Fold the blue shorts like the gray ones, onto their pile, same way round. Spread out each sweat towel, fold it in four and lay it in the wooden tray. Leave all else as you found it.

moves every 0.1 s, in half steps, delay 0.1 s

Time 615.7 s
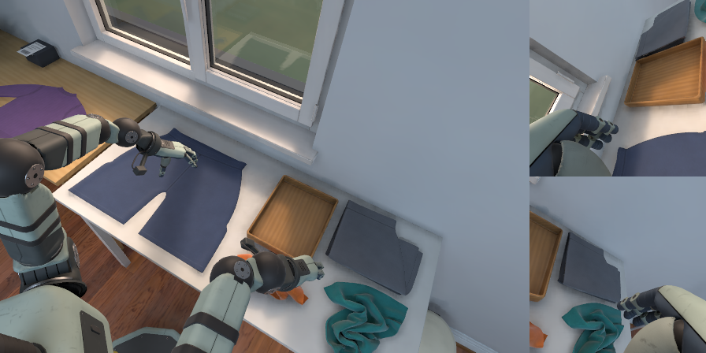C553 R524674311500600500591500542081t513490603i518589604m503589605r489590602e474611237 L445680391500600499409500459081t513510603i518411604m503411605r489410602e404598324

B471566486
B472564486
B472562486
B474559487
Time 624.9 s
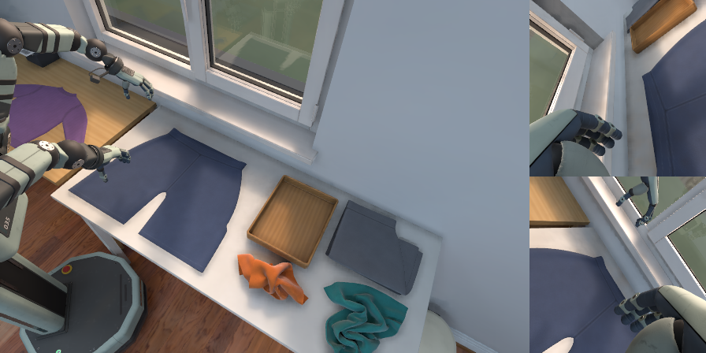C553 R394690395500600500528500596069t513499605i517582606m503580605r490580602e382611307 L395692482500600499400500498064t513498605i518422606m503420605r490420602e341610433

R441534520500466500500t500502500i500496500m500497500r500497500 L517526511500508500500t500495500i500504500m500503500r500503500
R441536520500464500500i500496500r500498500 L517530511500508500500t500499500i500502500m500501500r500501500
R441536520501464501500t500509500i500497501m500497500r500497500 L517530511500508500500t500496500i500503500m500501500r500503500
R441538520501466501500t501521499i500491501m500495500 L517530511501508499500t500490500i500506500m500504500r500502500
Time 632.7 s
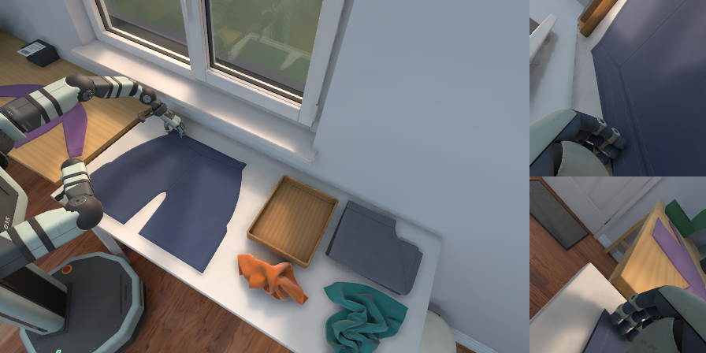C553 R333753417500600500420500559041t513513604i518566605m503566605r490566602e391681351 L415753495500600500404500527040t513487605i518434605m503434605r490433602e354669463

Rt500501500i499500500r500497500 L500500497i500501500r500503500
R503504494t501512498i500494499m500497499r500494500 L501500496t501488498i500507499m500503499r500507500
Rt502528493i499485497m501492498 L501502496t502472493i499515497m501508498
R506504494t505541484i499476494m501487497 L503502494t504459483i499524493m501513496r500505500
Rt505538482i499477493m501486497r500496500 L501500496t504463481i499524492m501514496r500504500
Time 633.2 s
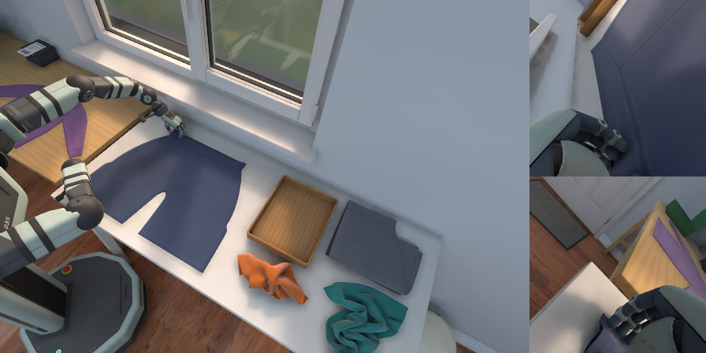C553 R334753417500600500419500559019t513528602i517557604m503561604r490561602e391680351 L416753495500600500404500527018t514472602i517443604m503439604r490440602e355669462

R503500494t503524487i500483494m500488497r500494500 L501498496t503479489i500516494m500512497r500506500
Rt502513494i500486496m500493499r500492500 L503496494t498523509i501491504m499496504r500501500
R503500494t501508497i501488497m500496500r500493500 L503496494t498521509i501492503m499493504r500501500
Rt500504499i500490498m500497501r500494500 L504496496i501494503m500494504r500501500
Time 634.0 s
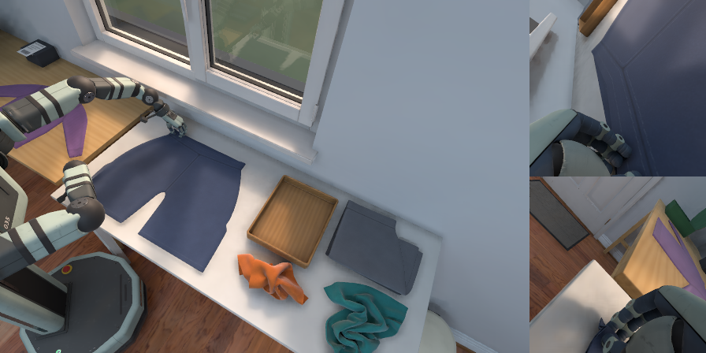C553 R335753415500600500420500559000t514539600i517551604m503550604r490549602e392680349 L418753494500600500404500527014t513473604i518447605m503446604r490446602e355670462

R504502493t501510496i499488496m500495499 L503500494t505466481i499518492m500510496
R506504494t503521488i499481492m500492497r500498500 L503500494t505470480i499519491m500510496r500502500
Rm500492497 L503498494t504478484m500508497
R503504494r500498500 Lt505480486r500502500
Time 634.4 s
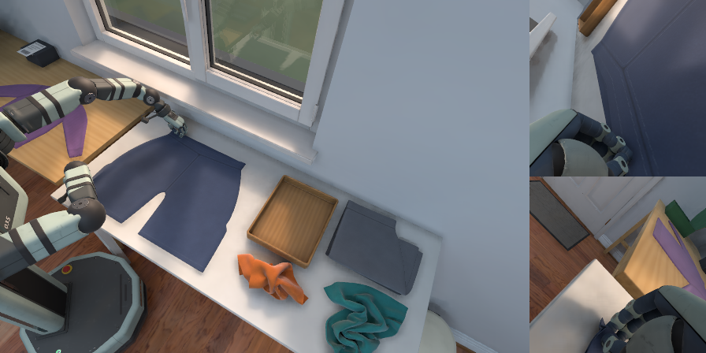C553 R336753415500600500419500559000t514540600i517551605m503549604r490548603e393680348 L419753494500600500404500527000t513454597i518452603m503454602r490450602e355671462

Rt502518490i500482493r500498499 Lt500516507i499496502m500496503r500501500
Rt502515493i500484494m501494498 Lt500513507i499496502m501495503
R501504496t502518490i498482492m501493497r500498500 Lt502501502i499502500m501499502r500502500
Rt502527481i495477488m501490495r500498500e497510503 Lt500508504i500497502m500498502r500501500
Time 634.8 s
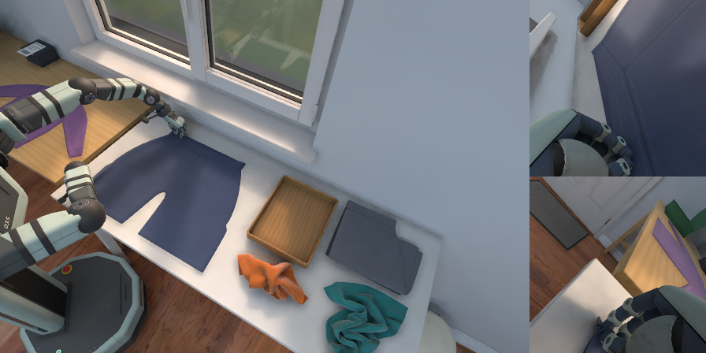C553 R337753415500600500420500559000t516540601i521550605m503547604r490546602e393680348 L419753494500600500404500527000t512462602i518452604m503451604r490451602e355671462

Rt504528480i497475487m501490495 Lt500501502i500500501m500502501r500505500
Rt505528480i500474487m501490495 Lt500502502i500501501m500503501r500505500
Lt500498501i500503501m500504501r500505500
Rt504528480i498474487r500499500 Lt500497501m500504501r500505500
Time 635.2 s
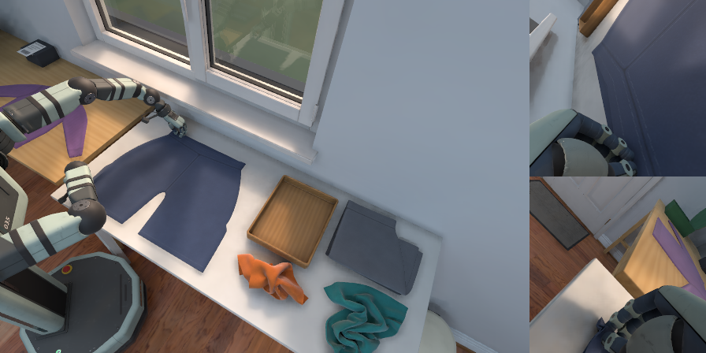C553 R337753415500600500420500559000t515541600i518550605m503547604r490544602e393681348 L419753494500600500404500527000t513463604i518453605m504454605r490456602e355671462

Rm501489495 Lt500496500i500504500m500505500r500505500
Ri498473487 Li500506499m500506499
Rt504529479r500499500 Lm500506499
Rm500489494 Li500504499m500503499r500500499
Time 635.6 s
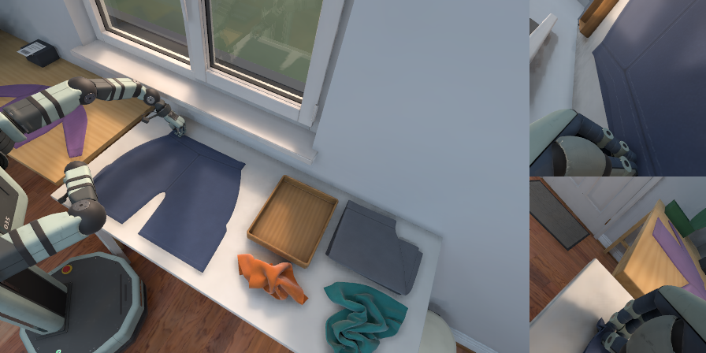C553 R337753415500600500420500559000t515541601i518550605m504546604r490544602e393681348 L419753494500600500404500527000t512463605i518456606m503458606r490461602e355671462

Ri498473486r500498500 L497498497t500502498i499500499m500497499r500494500
Rm500488494 L497494497t500504498i499498499m500494500r500494500
L497488497t500501498i499501499m500497500r500496500
L497480497t500502499i500500499r500498500
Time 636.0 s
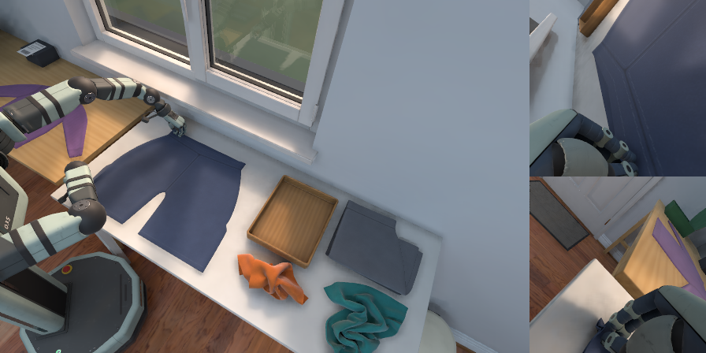C553 R337753415500600501420499559000t515540601i519550606m506546605r490543603e393681348 L419753494500600500404500527000t512466604i517456605m503456605r490456602e356671462

L496482496t500503500i500497500m500497500r500496500
L494490497500500497500t500505501i500495500m500495500r500495500
L492496497i500495501m500495500r500495500
L487498499499500496500t500504500i500495500m500496500r500496500
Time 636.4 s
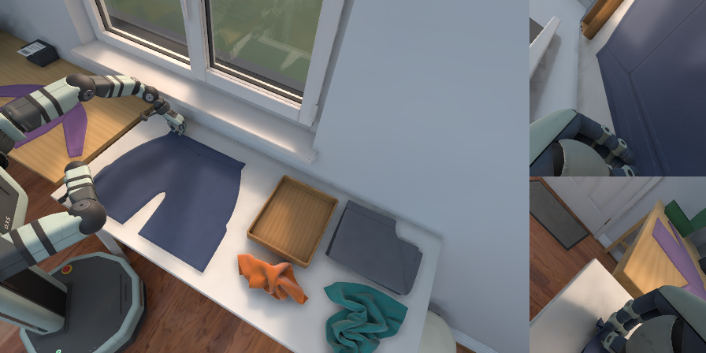C553 R337753415500600501420499559000t516540601i519550606m507546605r490542603e393681348 L419750494501600500404501527004t512469604i517453605m503453605r490452602e356668462

L486496500t500503500m500497500r500496500
L483498500500500497500t500504500i500496500m500497500r500496500
L484498499499500496500m500497500
L486496500i500497500m500497500r500498500
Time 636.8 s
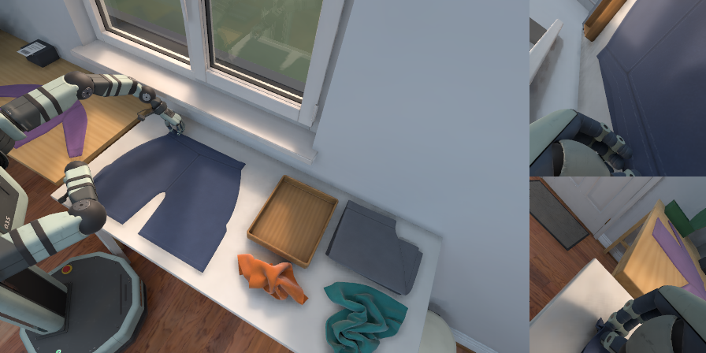C553 R337753415500600501420499559000t516540601i519550606m507546605r490542603e393681348 L416750495503600499404504527012t512473604i517448605m503449605r490448602e354667463

L489498500500500497500t501503500i500497500m500496500r500497500
L493500499500500497500t501506500i500494500m500494500r500494500
L496502496t500509500i500492500m500491500r500491500
L499506496t500511500i500490500m500490500r500489500
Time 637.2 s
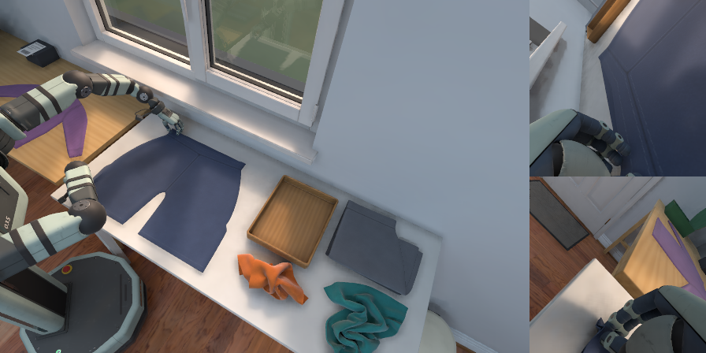C553 R337753415500600501420499559000t516540601i519550606m507546605r490542603e393681348 L414750495506600498404506526021t513477604i517443605m503443605r490443602e353666463

L499506496t500509500i500491500m500491500r500491500
Rt503530478 Lt500506500
hold
hold
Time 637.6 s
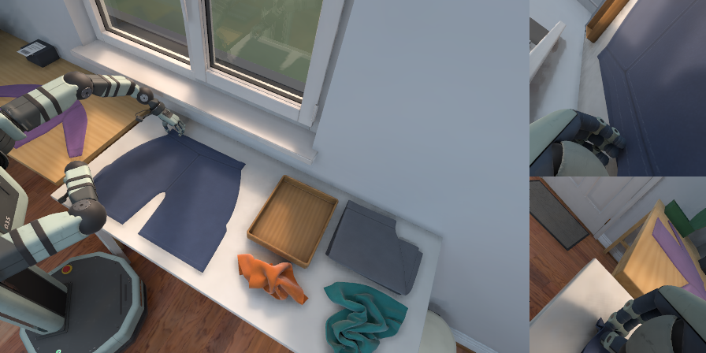C553 R337753415500600501420499559000t516540601i519550606m507546605r490542603e393681348 L415752495506600498404506527041t512487604i518433605m503433605r490433602e353668464

hold
L497500497
L497504497
L499506496
L499506496
hold
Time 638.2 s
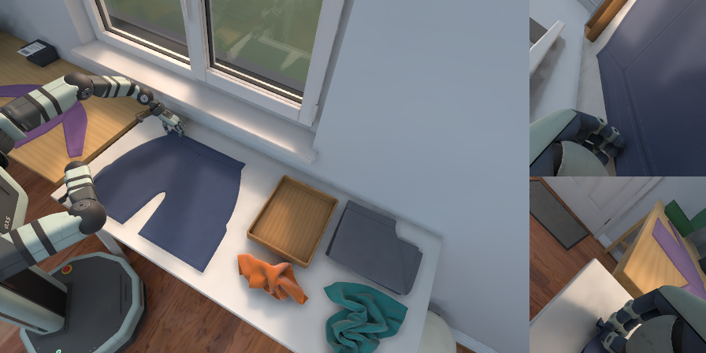C553 R337753415500600501420500559000t516540601i519550606m507546605r490542603e393681348 L414753495506600498404506527042t512488604i518433605m503433605r490433602e353669464

L497502497
hold
hold
L500502497t500498500i500501500m500502500r500502500
L501502496t501493500i500503500r500505500
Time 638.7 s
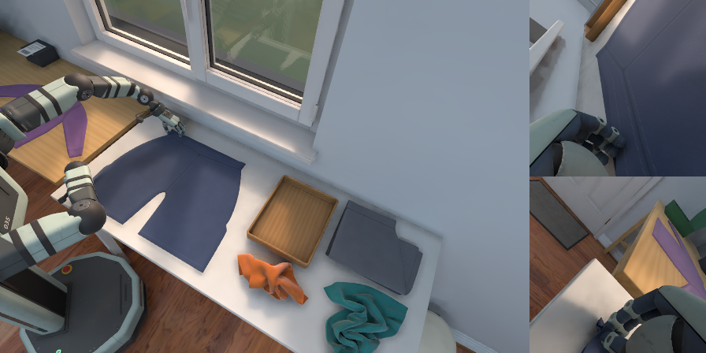C553 R337753415500600501420499559000t516540601i519550606m507546605r490542603e393681348 L415753495506600498404506527042t512488604i518433605m503433605r490433602e353669464

L503502494t502477495i500512498m500506498
L503504494t504462486i500521495m500511497r500504500
L504504496t505458480i499525492m501514496r500504500
L504500496t503471484i499519493m501513497r500506500
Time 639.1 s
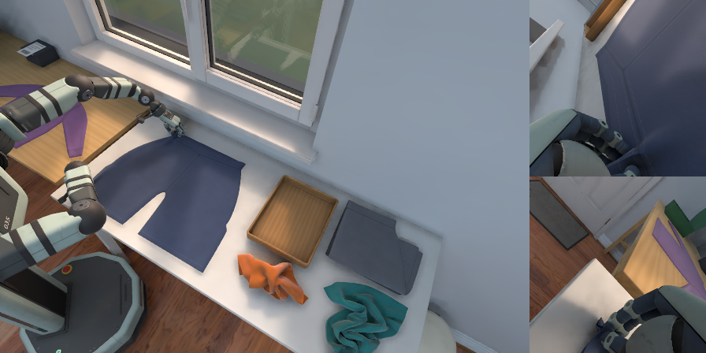C553 R337753415500600501420499559000t516540601i519550606m507546605r490542603e393681348 L416754495506600498404506526006t515463598i518448603m503441603r490438602e353670463

Lt501486494i499514496m500508499r500507500
L504498496t501492498i500512497m500505500r500507500
Lt500498501i501509499m500503501r500506500
Ri497473486 Lt499502503i501506499r500505500
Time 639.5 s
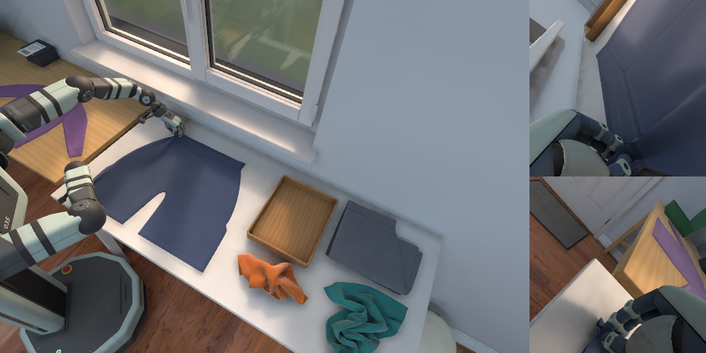C553 R337753415500600501420500559000t516540601i519550606m507546605r490542603e393681348 L417753494506600498404506527000t515459598i516447604m504447603r490446602e353671463

Lt499504503i501505499m500502500r500505500
Lt498505503i500503499m500501500
Lt499506503i500502500r500503500
Rt504531478 Lt499506502i500501500
Lt499506502i500500501m500500501
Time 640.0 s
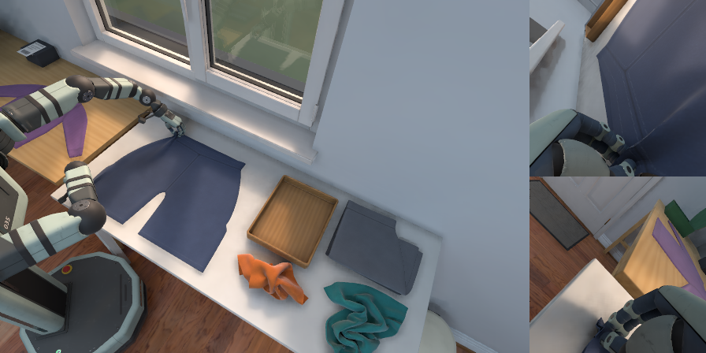C553 R337753415500600501420499559000t516540601i519550606m507546605r490542603e393681348 L417753495506600498404506527004t514465602i518449605m504448604r490452602e353671463

hold
Lt499505501
Lt499504501r500501500
Lt499503501
Lt499504501i500499500m500499500r500498500
Lt499506501i500497500m500498500r500494500
Lt499507501i500496500m500497500r500492500
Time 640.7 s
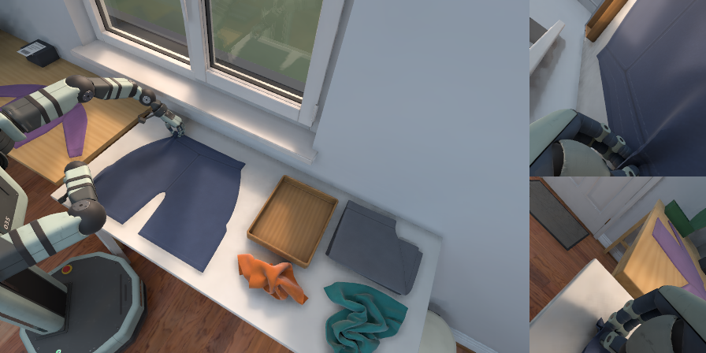C553 R337753415500600501420500559000t516540601i519550606m507546605r490542603e393681348 L417753495506600498404506527008t513469603i517449605m504448605r490453602e353671463

Lt500507501
Lt500506501i500497500
Lt500502501i500501500m500501500r500502500
L499502496t500496500i500503500r500505500
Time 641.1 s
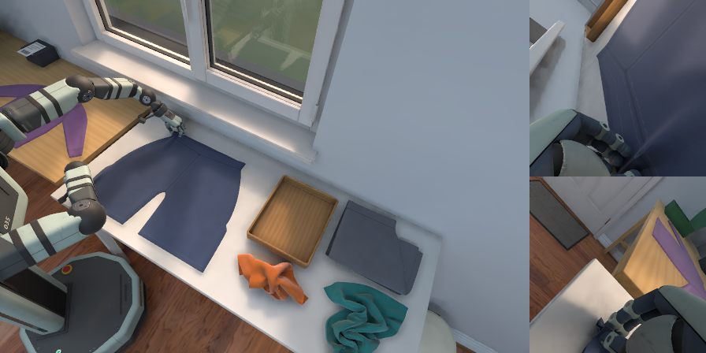C553 R337753415500600501420500559000t516540601i519550606m507546605r490542603e393681348 L417753495506600498404506527015t513473603i517446605m504445605r490445602e353671463

Lt502482494i500511497m500505498
Lt504470485i499518493m500509496r500504500
Lt505467480i499520490m500511495r500503500
Lt505471481i499519491m500510496
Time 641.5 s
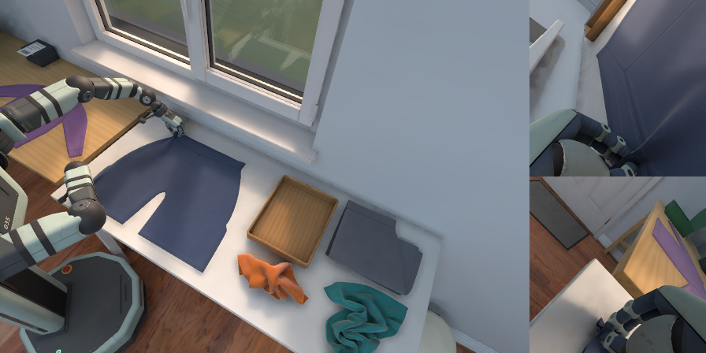C553 R337753415500600501420500559000t516540601i519550606m507546605r490542603e393681348 L417753495506600498404506526002t514464601i517451604m504449604r490450602e353671463

L499500496t505470480i500520490m500510496r500502500
Li498521490m501510496
Lt505469479i498522489m501511495r500502500
Li499523489r500502500
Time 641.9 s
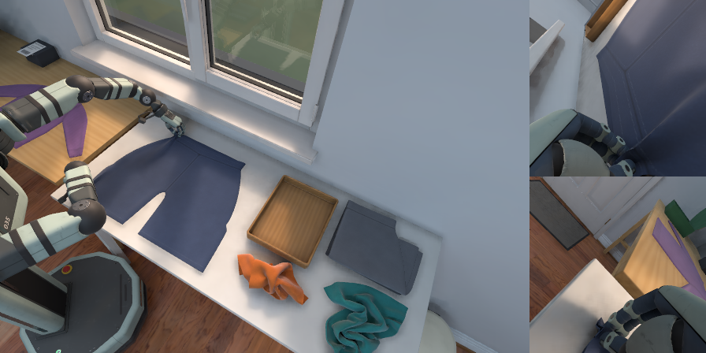C553 R337753415500600501420500559000t516540601i519550606m507546605r490542603e393681348 L417753494506600498404506527000t514463601i517450604m503451604r490452602e353671463

Lr500502500
Lt505469478i498524488m500512495r500502500
hold
Lt505468478
Lt505468478m501512495r500501500
Li499525488
R500502497 L499500496
R501496496 L499496496t505467477r500501500
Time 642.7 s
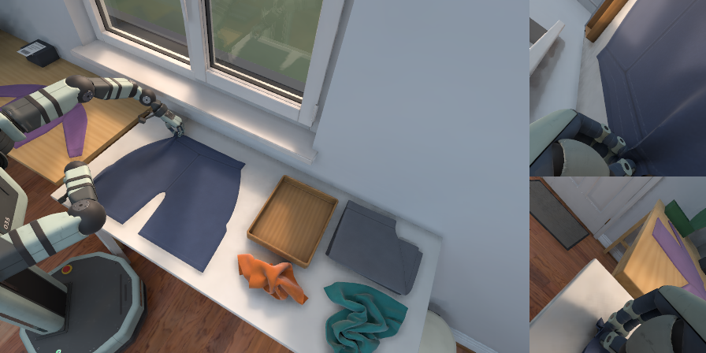C553 R337753415500600501420500559000t516540601i519550606m507546605r490542603e393681348 L417753494506600498404506527000t514463602i517451605m503452604r490456602e354671463

R501490496500500503500 L500492497503500500500i499525487m501512494
R501482496 L500488494504500501500m501513494r500501500
R501478496503500503500 L500484494r500501500
R501476496r500499499 L500480494504500501500t505467476i499526486r500501500
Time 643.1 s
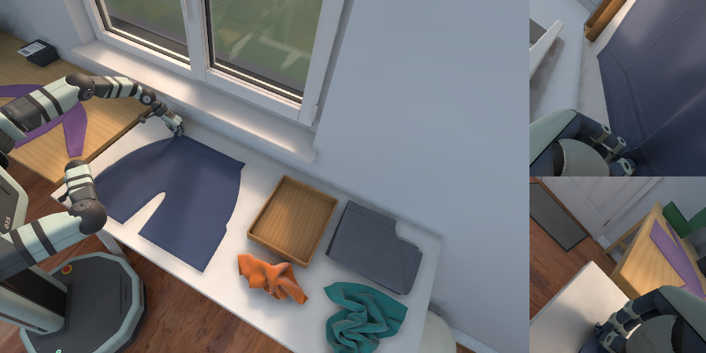C553 R337750415499600501420498559000t516540601i519550606m507546605r490542603e394680347 L417752494505600500404505527000t514462602i517450605m501454604r490457602e355668462

R501476496501500501500i497472485 L500480494t505466477i498527486r500501500
R501474496503500503500 L501480493504500501500
R501476496t504532477 L499484496
R501480496500500503500 L500486494503500503500t505467476i497529485m503510495r500501500
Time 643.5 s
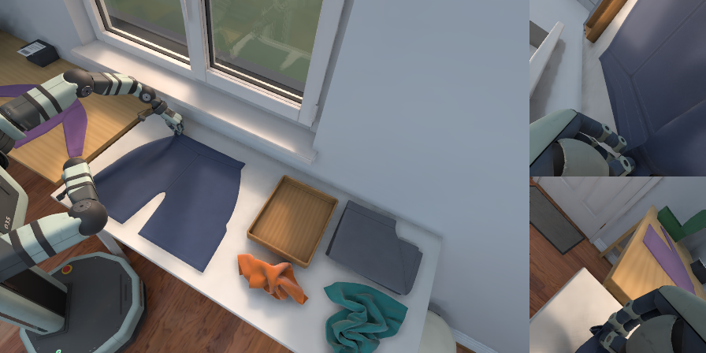C553 R338745414497600502420496559000t516540601i519550606m507546605r490542602e396677345 L418748494504600502404503527000t514460602i519449606m501456604r490458602e356663461

R500486497 L500488497
R499490499501500501500 L499490496503500500500
R499494499 Lm503510495
Lt505466475
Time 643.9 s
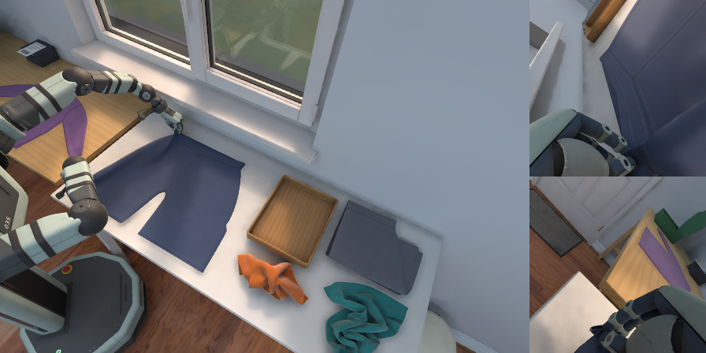C553 R338743414496600503420495559000t516540602i519550606m507546605r490542602e397676345 L418746493503600504404502527000t514460602i519450606m501457604r490459602e357660460

Lr500501500
Li497530484m503510494
hold
hold
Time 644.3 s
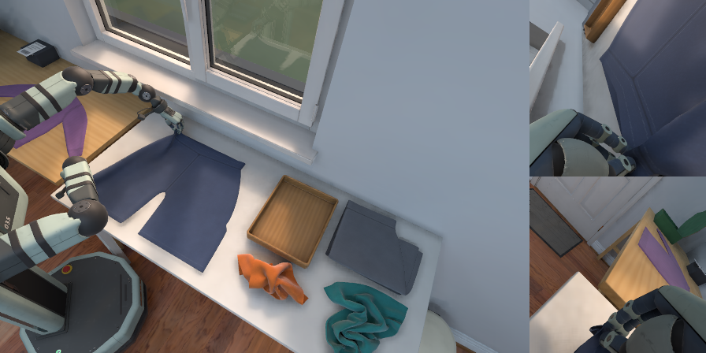C553 R338743414496600503420495559000t516540602i519550606m507546605r490542602e397676345 L418746493503600504404502527000t515460602i519449606m502457604r490460602e357660460

Lm502511494
hold
hold
R501490496 L501494496
R504480493501500501500 L503488494501500501500
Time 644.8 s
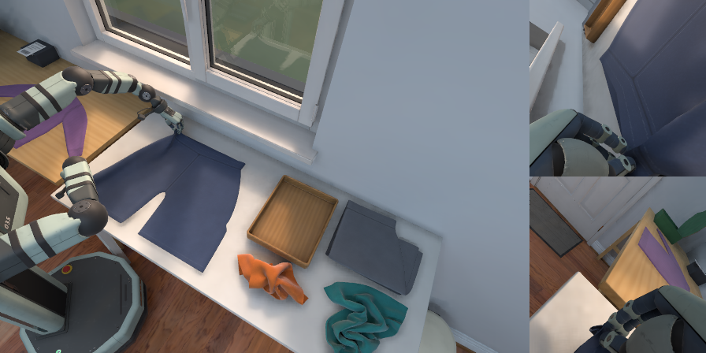C553 R338743414496600503420495559000t516540602i519550606m507546605r490542602e397676345 L418746493503600504404502527000t514460602i518449606m501457604r490460602e357660460

R510470490503500503500e511498486 L504482493504500504500
R516464490503500506500e514496480 L504480490506498503500
R518458487503500506500 L507478490506498503500
R518456487503500506500 L507476490507500504500
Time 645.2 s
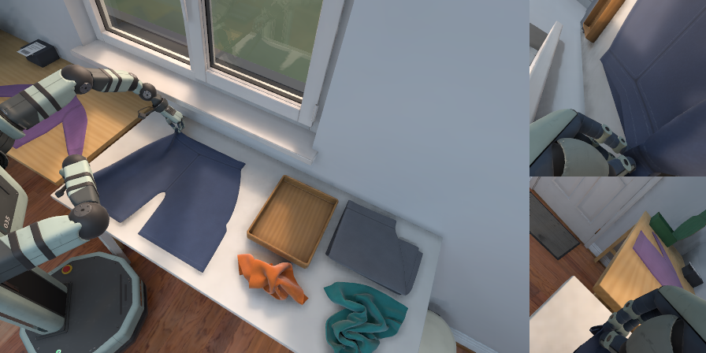C553 R340737413493600504420492559000t516540601i519550606m507546605r490542602e399674341 L419743493502600506404500526000t514460602i518449606m501457604r490460602e359656458

R520454486504500507500 L508474489507500504500
R521454484504500507500 L511474489507500504500
R524454484504500507500 L511476489507500504500
R524456484504500507500 L510476487507500504500
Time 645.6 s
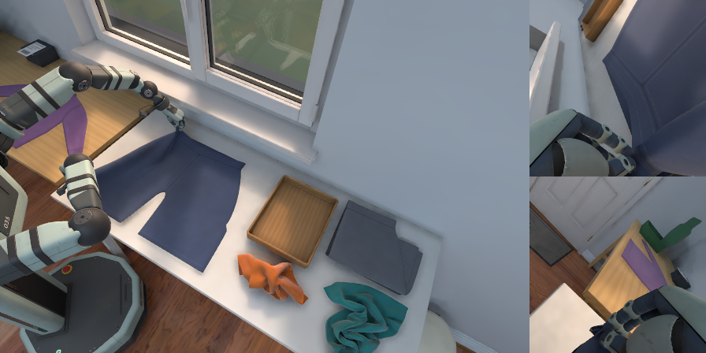C553 R345727410488599507420487559000t516540601i519550606m507546605r490542602e403670335 L421739491499599511404496526000t514460602i518450606m501457604r490460602e361651454

R525458483504500507500 L511476489507498504500
R527460482504500507500 L511476489507498504500
R527460482504500507500e514496466 L511476489507500504500
R528460480506500508500e511498463 L513476487507500504500
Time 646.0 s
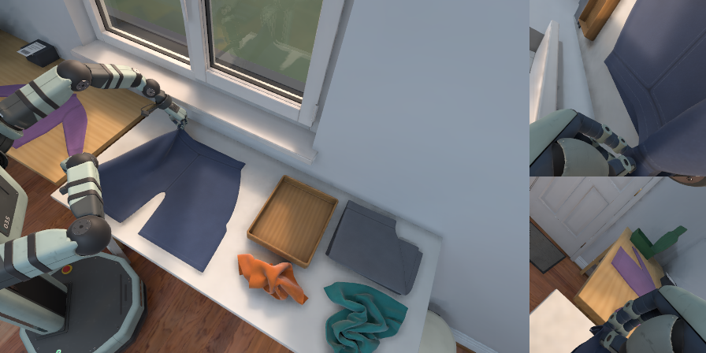C553 R351718407483598510421481558000t516540601i519550606m507546605r490542602e407667328 L424734489495599516404491525000t514460602i518450606m501457604r490460602e364647449

R530460479506500508500e513498462 L513478487506498503500
R530462479504500507500 L514476486506498503500
R528466480504500507500 L511480486506500503500
R525470483504500507500 L511482489506500503500
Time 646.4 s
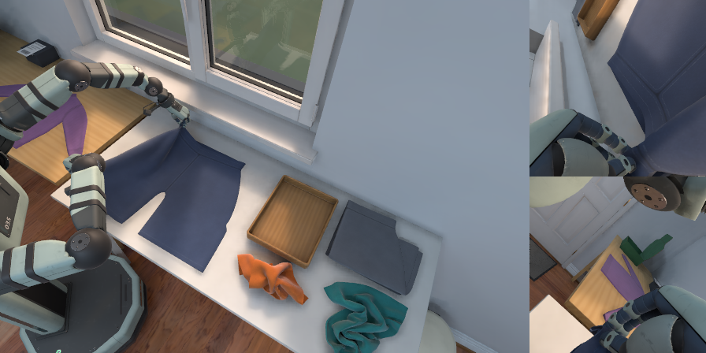C553 R357710404478597513422474558000t516540601i519550606m507546605r490542602e409666320 L427730487492598520404488524000t514460602i518450606m501457604r490460602e366644445

R521478484503500506500 L508486492
R514484489501500504500 L507488493503500503500
R507490493 L503494494
hold
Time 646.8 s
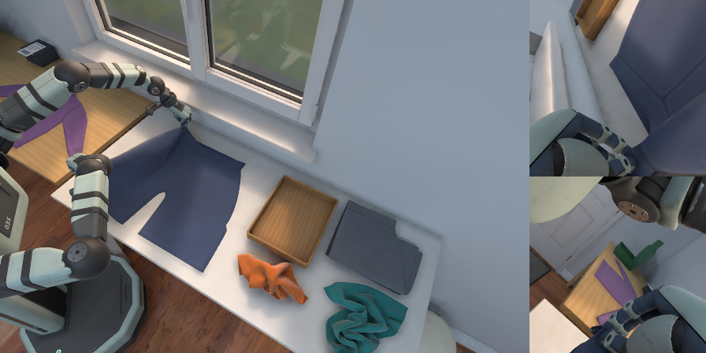C553 R362705401473595515424470557000t516540601i519550606m507546605r490542602e410665314 L429727486490597523404485524000t514460602i518450606m501457604r490460602e367642442

L497498497
hold
hold
hold
hold
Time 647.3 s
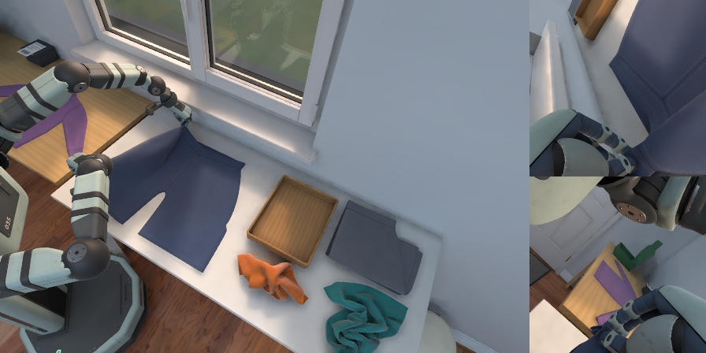C553 R363705401473595515424469557000t516540601i519550606m507546605r490542602e410665314 L429727486490597523404485523000t514460602i518450606m501457604r490460602e367642442

B503496502
B508489505
B514480509
B519472512
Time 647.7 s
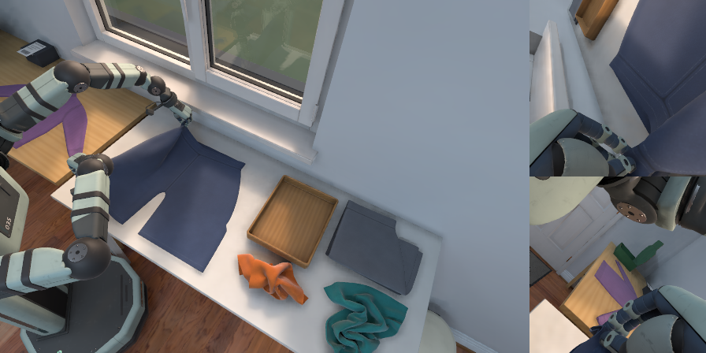C553 R363705400473595515423470556000t516540601i519550606m507546605r490542602e413665313 L430727485490597523404485523000t514460602i518450606m501457604r490460602e368642440

B525465516
B530459519
B533454521
B537449523
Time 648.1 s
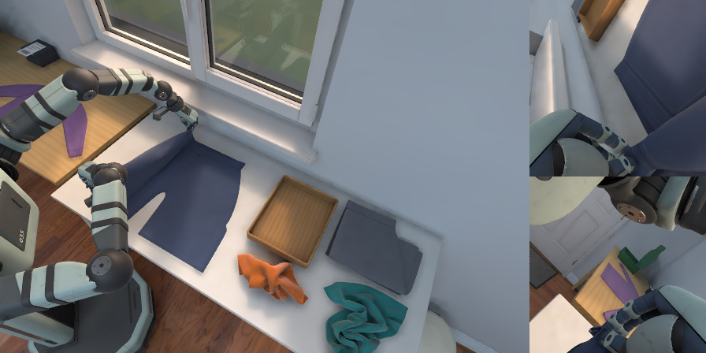C553 R375705391472595514421469553000t516540601i519550606m507546605r490542602e428665307 L438727479489597523403485519000t514460602i518450606m501457604r490460602e378643432

B539446525
B540445526
B540445525
B539447524
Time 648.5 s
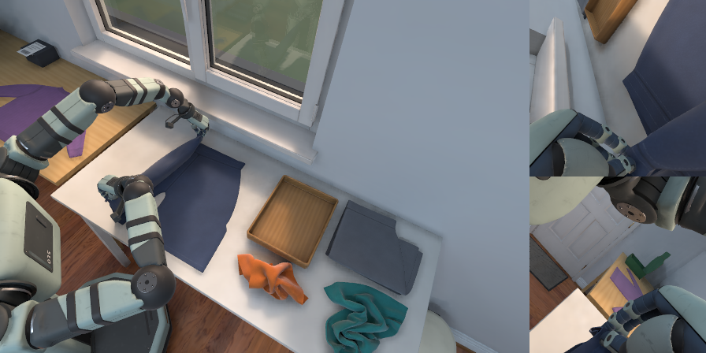C553 R394705378471595512417469547000t516540601i519550606m507546605r490542602e452665298 L450727471487597522402484511000t514460602i518450606m501457604r490460602e393643419

B537449524
B534453522
B531457520
B527463517
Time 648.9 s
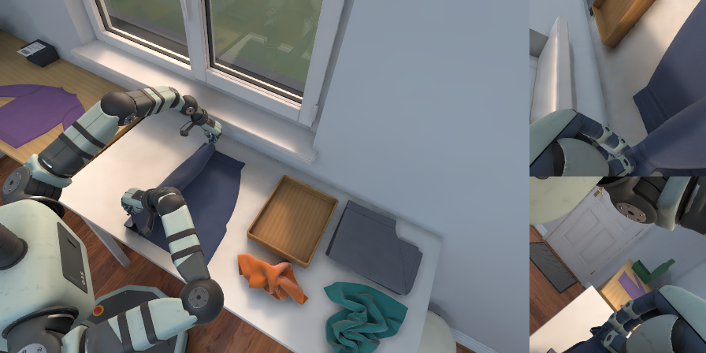C553 R413705367471595510414469541000t516540601i519550606m507546605r490542602e477665292 L462727464486597521401484504000t514460602i518450606m501457604r490460602e410642409

B521470513
B516478510
Li497530484 B510486506
hold
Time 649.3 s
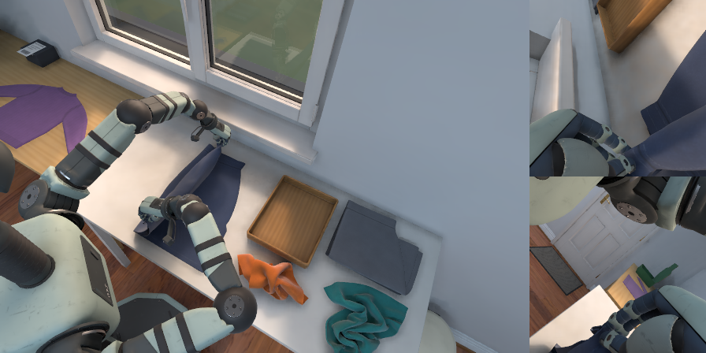C553 R426705361470595509412469537000t516541601i519550606m507546605r490542602e492665289 L471727460485597520401484500000t514460602i518450606m501457604r490460602e420642402

hold
Lt505465474
hold
Li497530484
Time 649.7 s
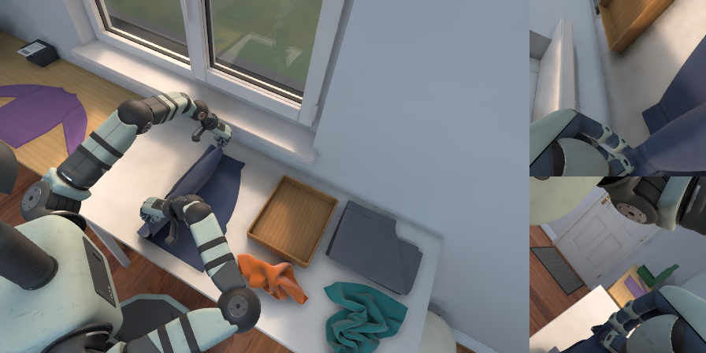C553 R426705361470595508412470537000t516541601i519550606m507546605r490542602e494665289 L471727460485597520401485500000t514461602i519450606m501457604r490460602e421642402

Lr500501500
Lm503511494
Li497531484
hold
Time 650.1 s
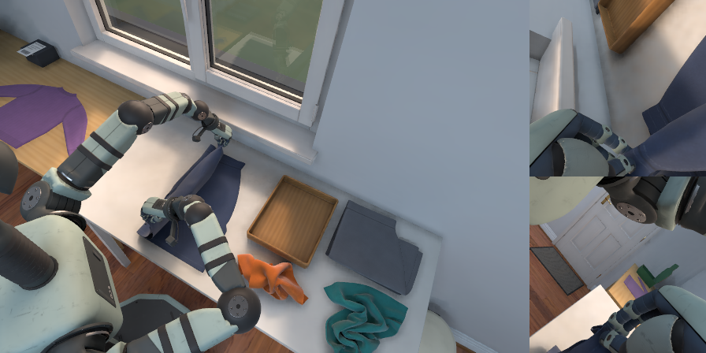C553 R427705361470595508412469537000t516541601i519550606m507546605r490542602e494665288 L471727459485597520401484500000t514460602i518450606m502457604r490461602e421643402

Lm502512493
hold
hold
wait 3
R506504494501500501500 L501500496503500503500
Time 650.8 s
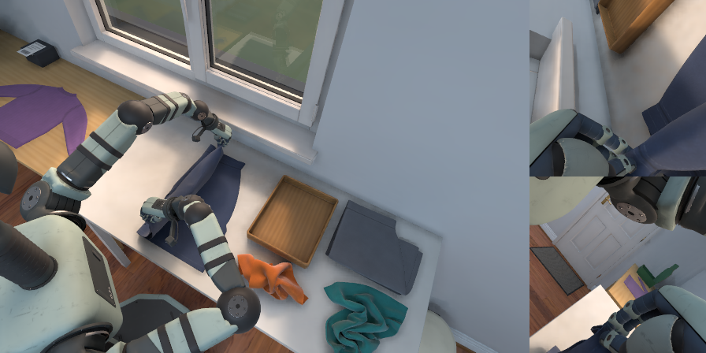C553 R426705361470595508412469537000t516541601i519550606m507546605r490542602e494665289 L471727460485597520401485500000t515461603i519450607m502457605r490461602e421642402

R513508490503502503500 L506504494506500503500
R520514486504502504500 L511508492508500506500
R524520482507502504500 L514510492511500508500
R527526482508502506500 L517512491514498511500
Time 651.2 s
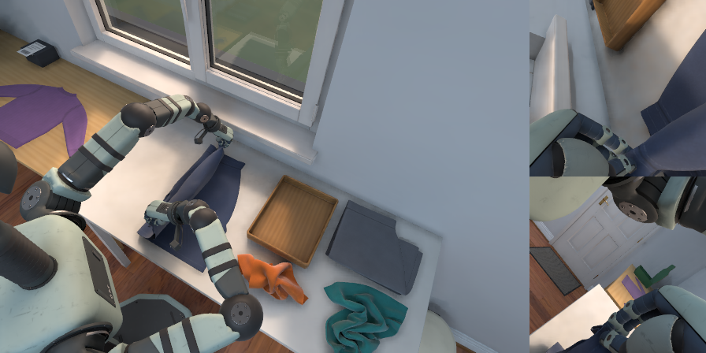C553 R430707360468594511413467537000t516541601i519550606m507546605r490542602e495667286 L473729459481595524402481499000t515461603i519450607m502457605r490461602e423643400

R530528482508502506500 L517514491514498511500
R530530482507502507500 L516514490514500511500
R527530482507504507500 L514516492514500511500
R525532483508504506500 L514514492514498511500
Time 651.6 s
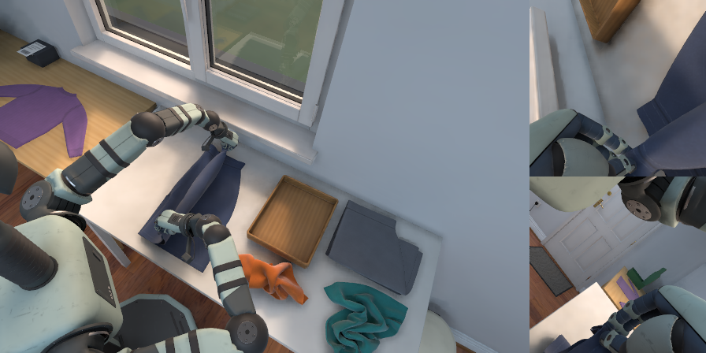C553 R436714356464592517416460536000t516541601i519550606m507546605r490542602e498673278 L476732458473590533404473496000t515461603i519450607m502457605r490461602e430646394

R525532483508502506500 L513514493516498513500
R523534483507502507500 L513516493516500513500
R520534486507504507500e501536476 L511516494514500511500
R520536486506502506500 L510516496510500510500
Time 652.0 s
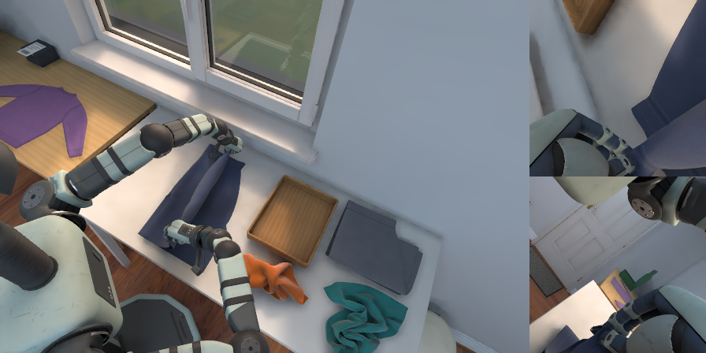C553 R441721354460589523419454536000t516541601i519550606m507546605r490542602e499678271 L479736457465583542407465492000t515461603i519450607m502457605r490461602e435650389

R518536487503502506500 L508516494507500510500
R517538489503502506500 L507516496507500510500
R517538489504502507500 L507516496507500510500
R516538487503500506500 L507516496506500511500
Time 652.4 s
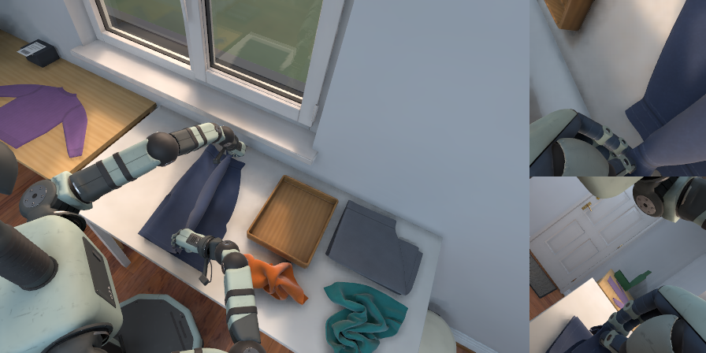C553 R445729352456586526422449536000t516541601i519550606m507546605r490542602e499684266 L481740457459578547410459490000t515461603i519450607m502457605r490461602e438655386

R516540490503502506500 L507516496506500511500
R514542492503502506500 L506518497506502508500
R513542490503502506500 L504518496506502508500
R508538492503502506500 L503516497506500508500
